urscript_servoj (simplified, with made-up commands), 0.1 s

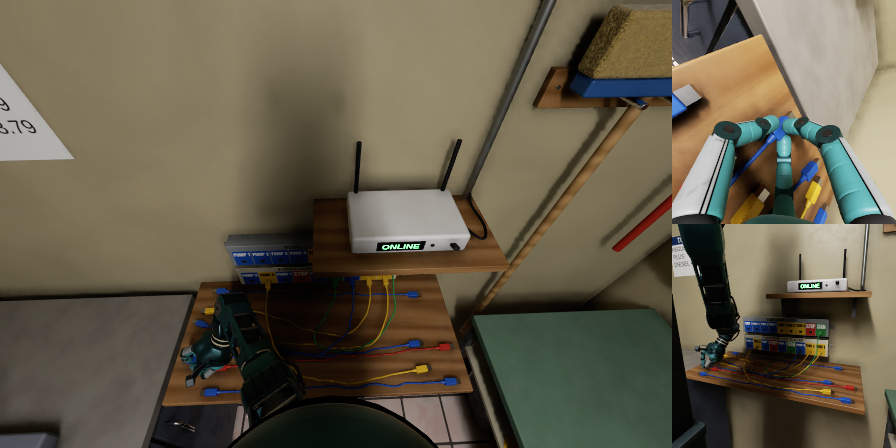R joints -33 26 53 34 -96 -16, 387 380 910, 2 73 -68, 83 37 43, 10, tips 0 -15 152, 6 3 151, -16 9 152. Torso joints 834. Base. Camera 109 -2 1733, 68 -2 -73, -3 -100 0
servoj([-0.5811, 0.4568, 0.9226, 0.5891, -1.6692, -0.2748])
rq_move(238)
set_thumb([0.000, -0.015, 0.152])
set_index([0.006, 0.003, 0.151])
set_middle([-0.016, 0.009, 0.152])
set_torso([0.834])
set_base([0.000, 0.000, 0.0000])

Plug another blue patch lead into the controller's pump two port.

servoj([-0.5822, 0.4500, 0.9500, 0.5885, -1.6865, -0.2610])
rq_move(255)
set_thumb([0.000, -0.010, 0.149])
set_index([0.000, -0.001, 0.147])
set_middle([-0.008, 0.005, 0.149])
set_base([0.000, 0.000, 0.0004])
